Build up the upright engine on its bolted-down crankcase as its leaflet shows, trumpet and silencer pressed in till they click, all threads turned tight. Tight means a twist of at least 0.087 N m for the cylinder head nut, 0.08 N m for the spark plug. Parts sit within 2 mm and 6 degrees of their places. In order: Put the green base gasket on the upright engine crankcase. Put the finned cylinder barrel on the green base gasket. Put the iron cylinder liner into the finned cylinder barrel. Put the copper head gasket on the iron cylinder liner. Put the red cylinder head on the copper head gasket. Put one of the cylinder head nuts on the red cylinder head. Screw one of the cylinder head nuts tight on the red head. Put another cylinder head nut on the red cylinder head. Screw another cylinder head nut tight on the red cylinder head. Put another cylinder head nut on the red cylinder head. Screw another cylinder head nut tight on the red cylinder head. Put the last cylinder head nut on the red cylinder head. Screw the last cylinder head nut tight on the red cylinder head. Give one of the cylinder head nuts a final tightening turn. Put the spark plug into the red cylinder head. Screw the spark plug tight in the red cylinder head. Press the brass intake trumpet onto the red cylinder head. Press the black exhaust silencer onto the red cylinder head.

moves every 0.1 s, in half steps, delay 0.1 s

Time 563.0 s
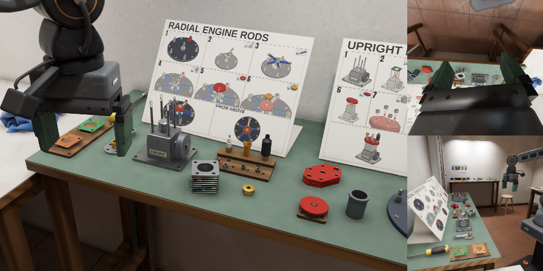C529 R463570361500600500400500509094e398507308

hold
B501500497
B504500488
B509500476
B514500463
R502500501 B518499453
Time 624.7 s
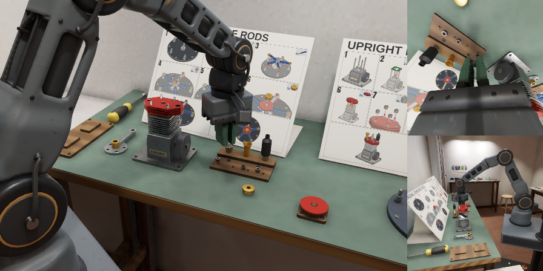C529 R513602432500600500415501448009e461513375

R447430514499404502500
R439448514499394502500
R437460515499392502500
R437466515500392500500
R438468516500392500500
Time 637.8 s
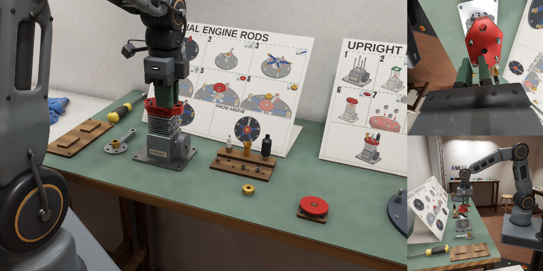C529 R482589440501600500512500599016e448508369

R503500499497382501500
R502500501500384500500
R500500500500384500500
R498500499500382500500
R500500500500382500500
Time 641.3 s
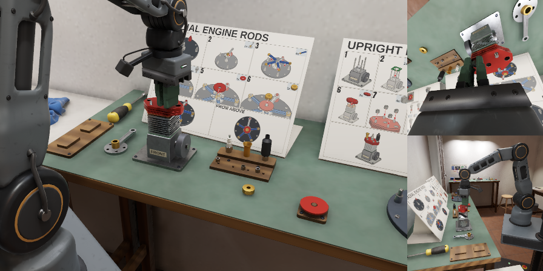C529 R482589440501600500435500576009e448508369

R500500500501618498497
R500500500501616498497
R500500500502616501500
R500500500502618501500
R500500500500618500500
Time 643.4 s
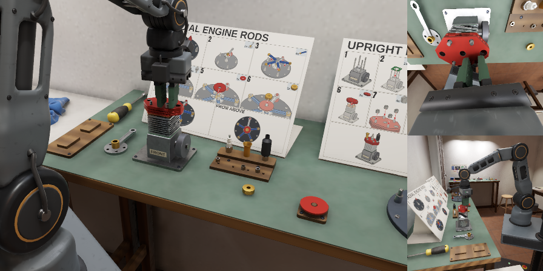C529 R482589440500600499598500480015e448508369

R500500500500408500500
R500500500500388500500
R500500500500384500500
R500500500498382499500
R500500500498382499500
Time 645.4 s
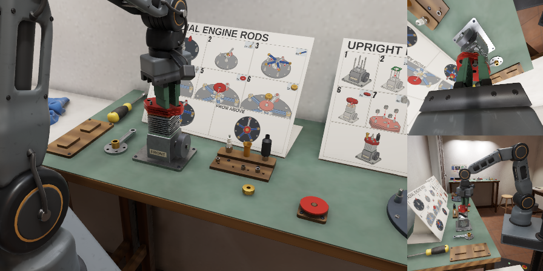C529 R482589440500600500431500427015e448508369

R500500500500382500500
R500500500498384499500
R500500500498390499494
R500500500500430500500
R500500500500474500494
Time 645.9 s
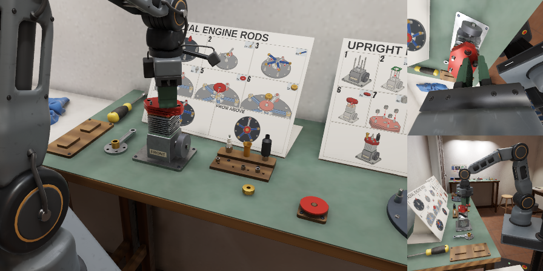C529 R482589440500600500527500404015e448508369

hold
hold
R500500500500500500496
hold
hold
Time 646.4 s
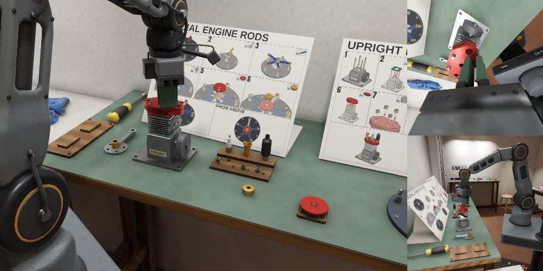C529 R482589440500600500532500405009e448508369

R500500500500508500500
R500500500502548501500
R500500500502592501500
R500500500500614500500
R500500500500616500500
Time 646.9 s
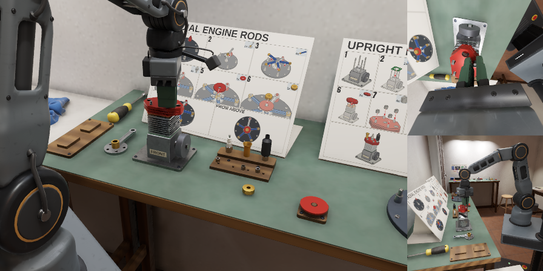C529 R482589440500600500486500401009e448508369

R500500500502618501500
R500500500502618501500
R500500500500618500500
R500500500500618500500
R500500500500618500500
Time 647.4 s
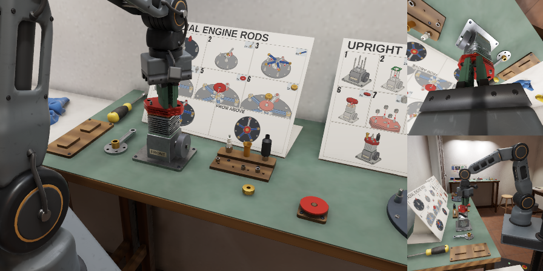C529 R482589440500600500403500477009e448508369

R500500500500616500500
R500500500500616500500
R500500500501618498500
R500500500501618498500
R500500500502618501500
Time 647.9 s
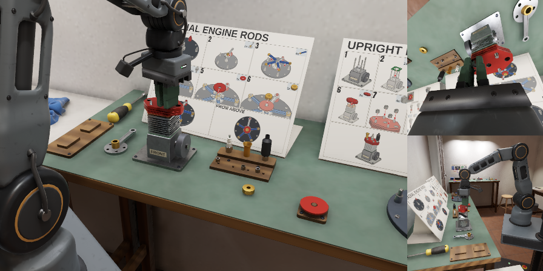C529 R482589440501600500427501568009e448508369

R500500500502618501500
R500500500502618501500
R500500500500618500500
R500500500500618500500
R500500500501618498500
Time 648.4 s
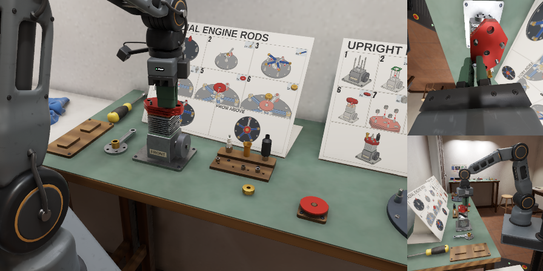C529 R482589440500600499527501596009e448508369

R500500500501616498500
R500500500503616499500
R500500500502618501500
R500500500502618501500
R500500500500610500500
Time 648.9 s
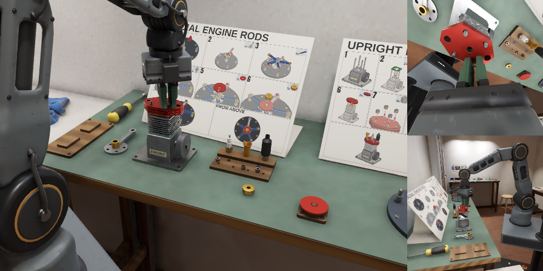C529 R482589440500600499598500521009e448508369

R500500500500568500500
R500500500500526500500
hold
hold
R500500500500500500510
R500500500500500500507
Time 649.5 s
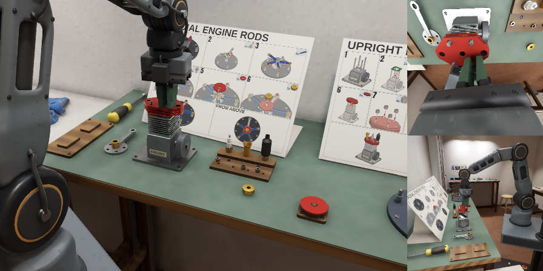C529 R482589440500600499598500479009e448508369

hold
hold
R500500500500492500500
R500500500500454500500
R500500500500412500500
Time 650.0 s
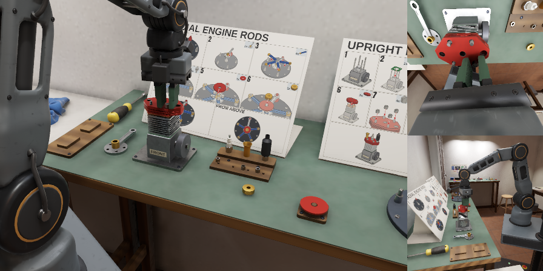C529 R482589440500600499599500486016e448508369

R500500500500392500500
R500500500500386500500
R500500500498386499500
R500498500498388499500
R500498500500388500500
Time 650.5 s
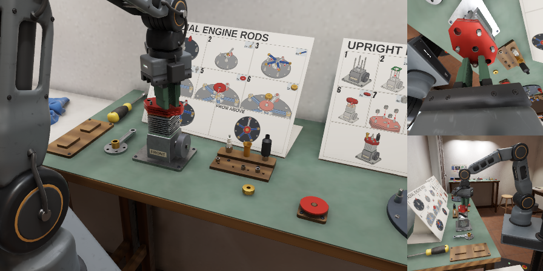C529 R482589440501600499565500576016e448508369

R500500500500388500500
R501500498500386500500
R500500500500388500500
R502500501498388499500
R500500500498388499500
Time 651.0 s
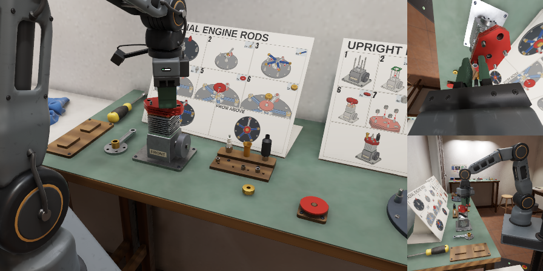C529 R482589440501600500467500594016e448508369

R500500500497388501500
R500500500499388502500
R500500500500386500500
R500500500500386500500
R500500500500388500500
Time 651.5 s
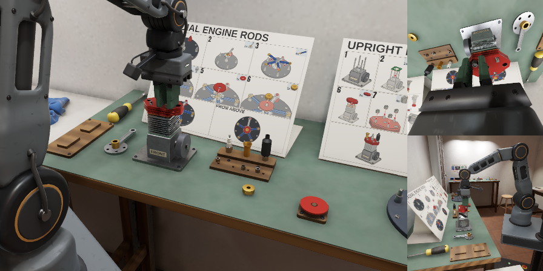C529 R482589440500600500404500529016e448508369

R500500500500388500500
R500500500498388499500
R500500500498394499493
R500500500500434500500
R500500500500476500500
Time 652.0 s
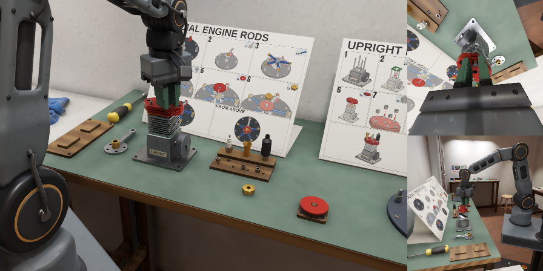C529 R482589440500600500426500433016e448508369

R500500500500496500495
hold
hold
R500500500500508500497
R500500500500548500497
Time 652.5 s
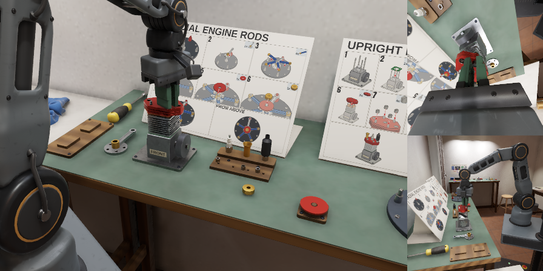C529 R482589440500600500433500426009e448508369

R500500500500590500497
R500500500500610500497
R500500500503614499497
R500500500503614499497
R500500500500614500500
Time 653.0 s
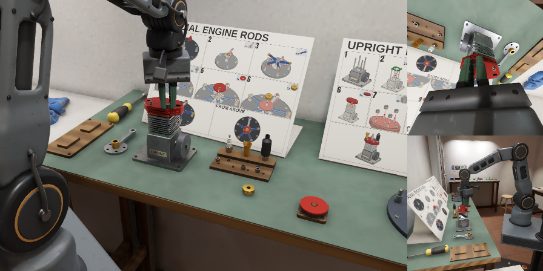C529 R482589440500600501400500492009e448508369

R500500500500614500500
R500500500502614501500
R500500500502614501500
R500500500500614500500
R500500500500614500500
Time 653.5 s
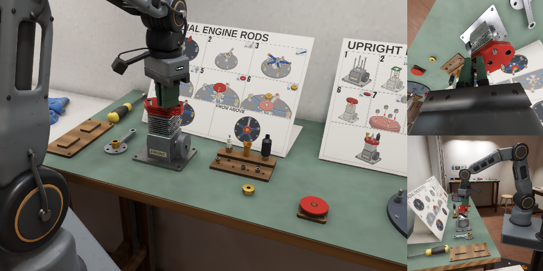C529 R482589440501600500444500583009e448508369

R500500500502614501497
R500500500502614501500
R500500500500606500500
R500500500500566500497
hold
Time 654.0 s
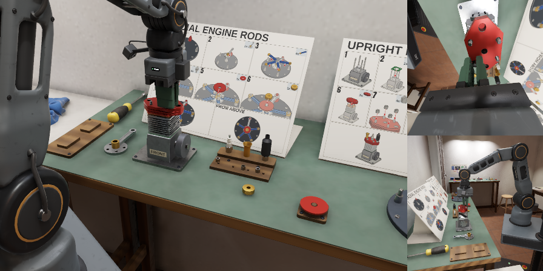C529 R482589440500600499548501588009e448508369

R499500502500504500497
R499500502500500500497
hold
hold
R499500502500500500510
R500500500500500500508
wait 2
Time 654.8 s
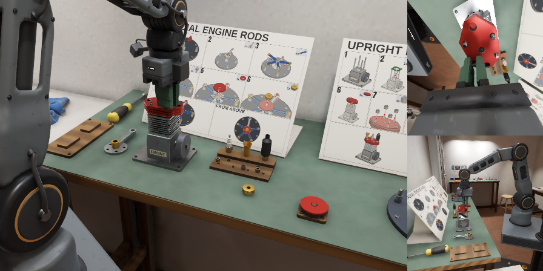C529 R482589440500600499553501585014e448508369

hold
hold
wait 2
R500482500
R503468499500494500500
R516466495500476500500
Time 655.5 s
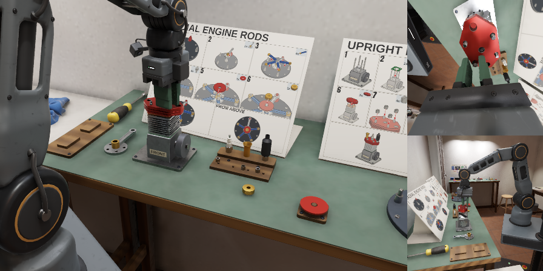C529 R482588440500600499553501585017e448508369

R534476492500454500500
R557502488500428500500
R571530484500408500500
R579542485500396500500
R580544483500390500500
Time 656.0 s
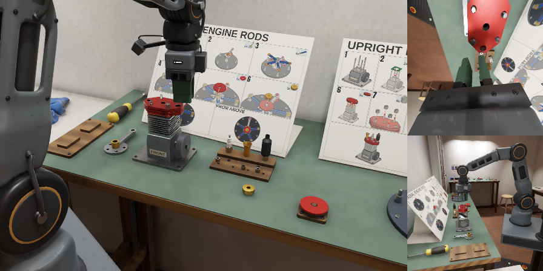C529 R496587437500600500494500600017e453509371

R580546483500390500500
R580546483498390499500
R580544483498392499500
R579546482500394500500
R563552485500412500500
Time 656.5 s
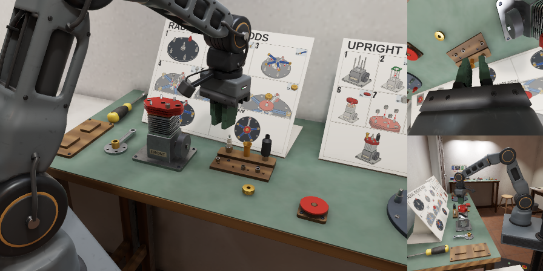C529 R517600433500600500412500548017e465515377

R546556491498436499500
R523552497499466497500
R508542498501488498500
R501522498
hold
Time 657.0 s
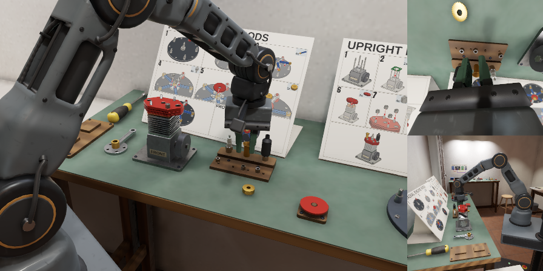C529 R526612431500600500400500510017e472519380

hold
hold
R497510501
R497522501
R499536502
R499544502
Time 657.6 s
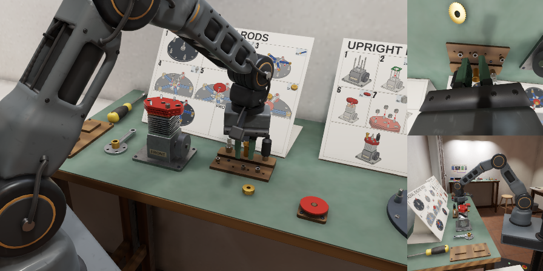C529 R526616431500600500401500510017e472520381

R498538499
R500524500500502500500
R500512500
hold
hold
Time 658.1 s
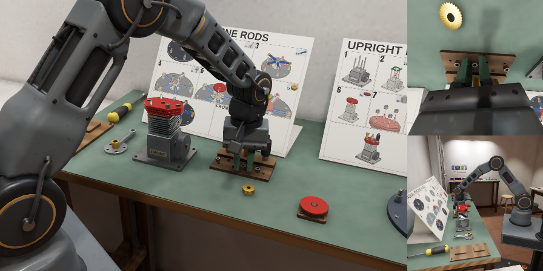C529 R525623431500600500401500511017e475523384

R500498500500500500493
hold
R500500500500500500493
R500500500500500500494
R500500500500500500496
hold
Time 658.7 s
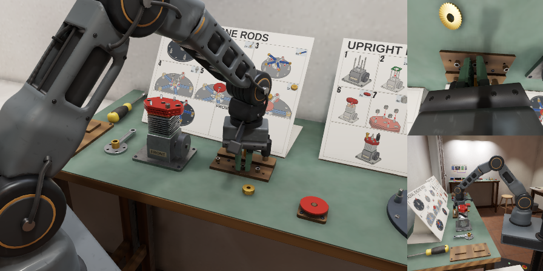C529 R525623431500600500401500511010e475523384

R500500500500500500497
R500500500500500500497
R500500500500500500497
R500500500500500500497
R500500500500500500497
R500500500500500500497
R500500500500500500497
R501500498500500500497
R501500498500500500497
R500500500500500500497
R500500500500500500497
R500500500500500500497
R500500500500500500497
R500490500500500500497
R500474500500500500497
R500446500500498500500
R497416501500496500500
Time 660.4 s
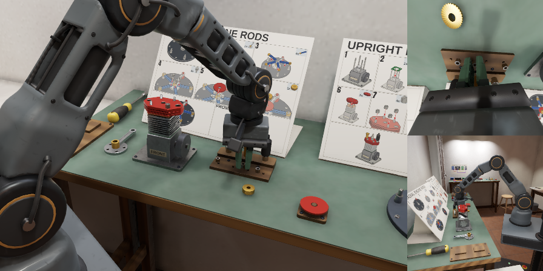C529 R525621431500600500401500511009e474522383

R485398506500480500500
R470394513499454502500
R453410522499428502500
R438436529500404500500
R429456534500390500497
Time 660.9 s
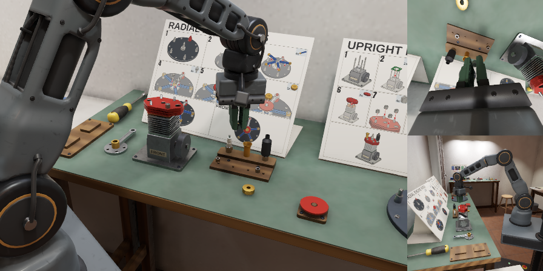C529 R519596434500600500402500479009e464515376

R426466534500386500497
R427472533499386502500
R428472535499386502497
R428472535500388500500
R429472534500386500497
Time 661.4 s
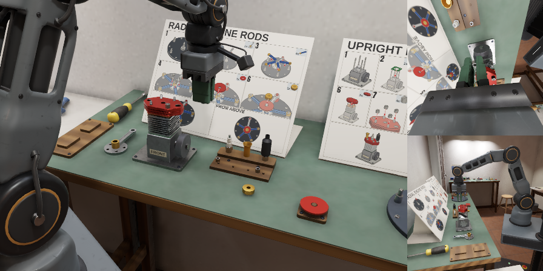C529 R500586443500600500470500405009e455511375

R428474531500386500497
R429474534499386502500
R437484531499400502497
R452504524500422500500
R470524513500452500500
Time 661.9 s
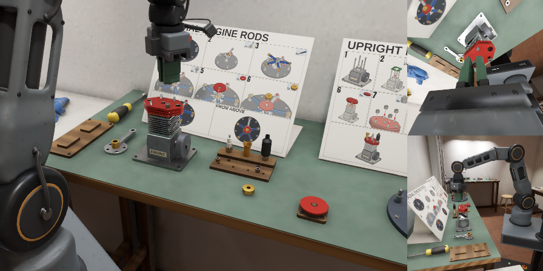C529 R481579452500600500566500425009e449510375

R488536505500478500500
R499532502
R500516500
R500502500
hold
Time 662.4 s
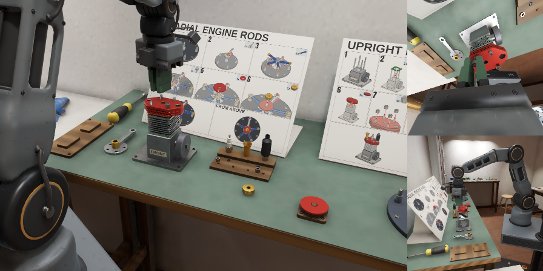C529 R477586454500600499581500441009e449511377

hold
hold
R500506500
R500510500
R500512500500500500497
R500512500500500500497
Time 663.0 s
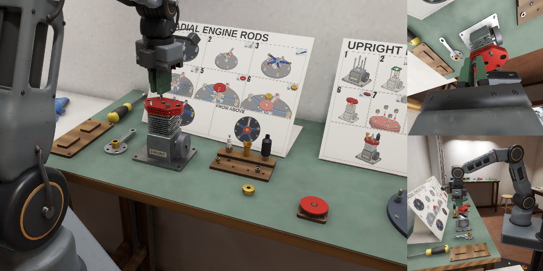C529 R477587454500600500581500441009e449511378

hold
hold
hold
hold
hold
R500500500502550501500
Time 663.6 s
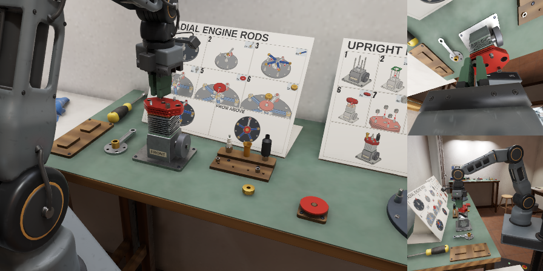C529 R477588453500600499581500441009e449511378

R500500500502598501500
R500500500500618500500
R500500500500620500500
R500500500502620501500
R501500498502618501500
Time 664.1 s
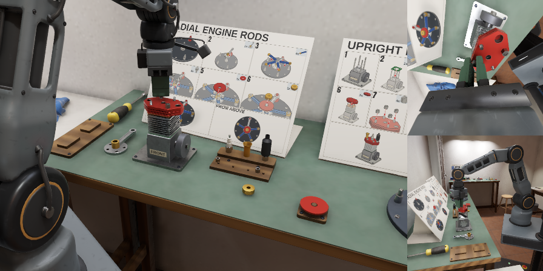C529 R477589454500600500492500400009e449511378

R501500498500618500500
R501500498500620500500
R501500498500620500500
R501500498500620500500
R499500497500620500500
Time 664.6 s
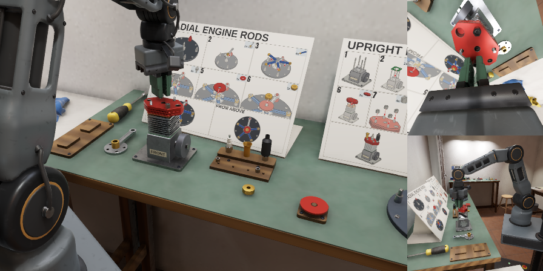C529 R477589454500600501407500463009e449511378

R499500497500618500497
R499500497500620500500
R499500497500618500500
R499500497500618500500
R499500497500620500500
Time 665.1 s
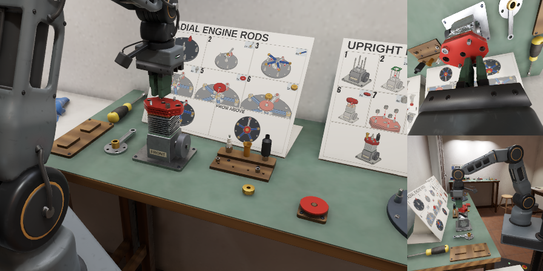C529 R477589454501600500418501557009e449511378

R499500497500620500497
R499500497502618501497
R498500499502620501500
R498500499500620500500
R498500499500618500500
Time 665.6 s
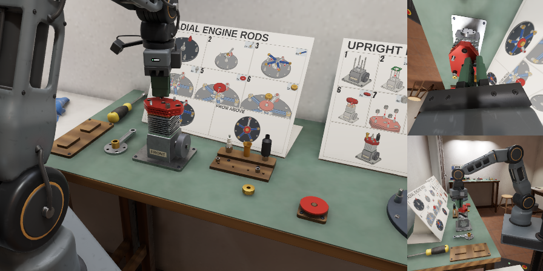C529 R477589453501600500515500599009e449511378

R498500499500620500500
R498500499502620501500
R498500499502618501500
R498500499500620500500
R498500499500612500510
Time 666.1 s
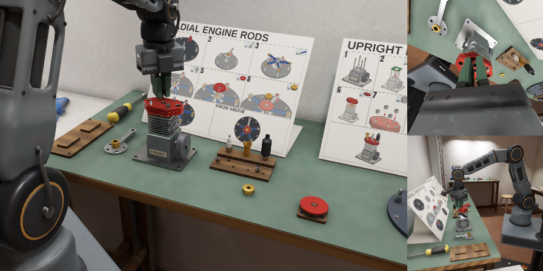C529 R477589453500600499595500531009e449511378

R500500500500570500506
hold
hold
R500500500500492500500
R500500500500452500500
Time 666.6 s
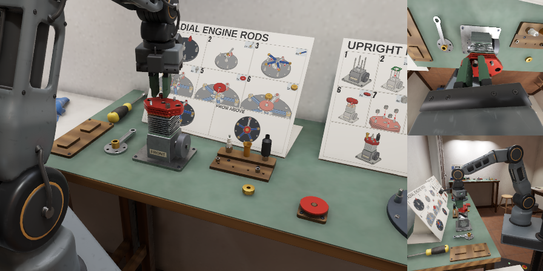C529 R477589453500600499599500489015e449511378

R500500500500408500500
R500500500500386500500
R500500500500382500500
R500500500500382500500
R500500500500382500500
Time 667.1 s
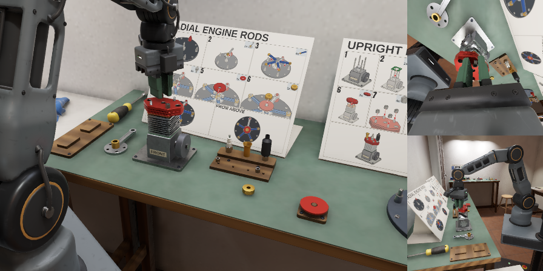C529 R477589453500600499571500570015e449511378

R500500500500382500500
R500500500498382499500
R500498500498384499500
R500498500500384500500
R500500500500382500500
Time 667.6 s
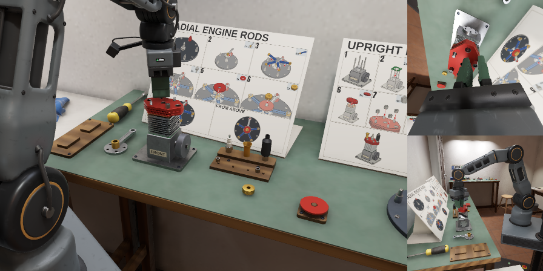C529 R477589453501600500470501595015e449511378

R501500498500384500500
R500500500498384499500
R500500500498382499500
R500500500500382500500
R502500501499382502500
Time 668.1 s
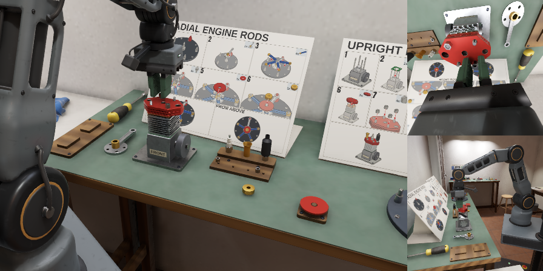C529 R477589453501600500402501518015e449511378

R500500500498382499500
R500500500498382499500
R500500500500382500500
R500500500500382500500
R500500500500382500500
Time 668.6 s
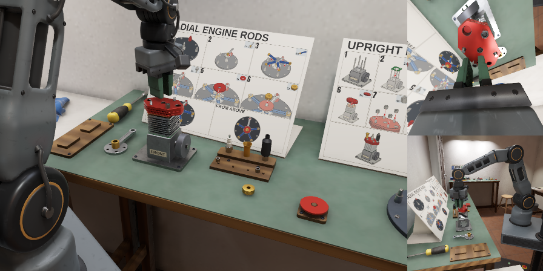C529 R477589453500600500448500415015e449511378

R500498500500382500500
R500500500500384500500
R500500500498390499494
R500500500498430499500
R500500500500474500494
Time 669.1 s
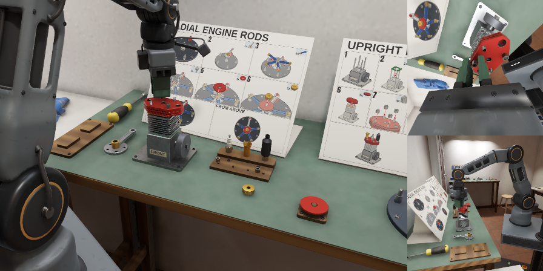C529 R477589453500600500536500407014e449511378

R500500500500496500496
hold
R500500500500502500497
R500500500500510500497
R500500500500548500497
